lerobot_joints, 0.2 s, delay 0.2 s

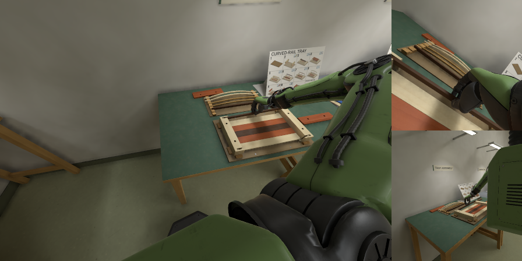R joints -53 113 79 1 121, 503 -573 66, 7 -5 -100, 98 -19 7, 3, tips 15 39 124, 24 57 125, 6 57 125, -10 38 59. Torso joints 713. Base. Head -23 52. Camera 120 -30 602, 57 -24 -78, -39 -92 0
{"j1.pos": -53.2, "j2.pos": 113.1, "j3.pos": 79.1, "j4.pos": 1.5, "j5.pos": 120.6, "grip.pos": 4, "thumb_x.pos": 15.0, "thumb_y.pos": 39.0, "thumb_z.pos": 123.6, "index_x.pos": 23.8, "index_y.pos": 57.3, "index_z.pos": 125.1, "middle_x.pos": 5.7, "middle_y.pos": 57.4, "middle_z.pos": 124.8, "ring_x.pos": -10.0, "ring_y.pos": 38.0, "ring_z.pos": 58.9, "t1.pos": 713.3, "forward.pos": 0.0, "left.pos": 0.0, "turn_left.pos": 0.0, "pan.pos": -22.9, "tilt.pos": 51.5}

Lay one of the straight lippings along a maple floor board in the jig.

{"j1.pos": -53.1, "j2.pos": 112.7, "j3.pos": 79.5, "j4.pos": 0.9, "j5.pos": 120.4, "grip.pos": 0, "thumb_x.pos": 16.2, "thumb_y.pos": 50.1, "thumb_z.pos": 119.7, "index_x.pos": 22.6, "index_y.pos": 51.1, "index_z.pos": 123.0, "middle_x.pos": 5.5, "middle_y.pos": 51.5, "middle_z.pos": 122.2, "ring_x.pos": -10.0, "ring_y.pos": 38.3, "ring_z.pos": 58.5, "t1.pos": 713.2, "forward.pos": 0.0, "left.pos": 0.0, "turn_left.pos": 0.0, "pan.pos": -22.9, "tilt.pos": 51.5}
